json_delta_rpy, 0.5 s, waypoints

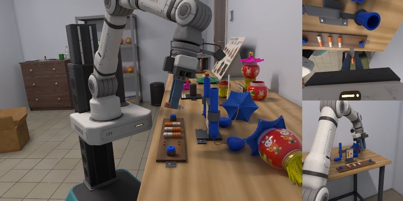R 635 -47 124, -6 -29 -96, 87 -48 9, 13. Base. Camera 1090 -415 287, -81 53 -25, 56 82 -6

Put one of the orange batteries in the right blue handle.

{"arm": {"position": {"x": 43.6, "y": 32.3, "z": 81.1}, "rotation": {"roll": -29.6, "pitch": 13.9, "yaw": 17.7}, "grip": 0.00}, "base": {"forward": -0.3, "left": 0.0, "turn_left": 0.0}}
